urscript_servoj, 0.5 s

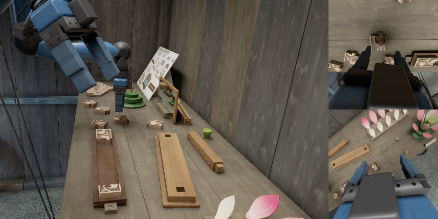R joints 10 -9 142 0 -98 0, 439 -279 329, 56 -10 -82, -17 -98 0, 94. L joints 21 -5 98 0 -93 -17, 381 328 79, 0 0 -100, 7 -100 0, 68. Torso joints 845. Base. Camera 543 -712 423, 2 95 -31, 100 0 8
servoj([0.1759, -0.1601, 2.4756, 0.0018, -1.7087, -0.0002]) # right
rq_move(0) # right
servoj([0.3585, -0.0941, 1.7108, 0.0031, -1.6181, -0.2896]) # left
rq_move(71) # left
set_torso([0.845])
set_base([0.000, 0.000, 0.0000])

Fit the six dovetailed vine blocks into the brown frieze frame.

servoj([0.1745, -0.1601, 2.4756, 0.0001, -1.7089, 0.0006]) # right
servoj([0.4049, -0.0620, 1.6165, -0.0042, -1.5548, -0.2033]) # left
set_base([0.000, 0.000, -0.0001])
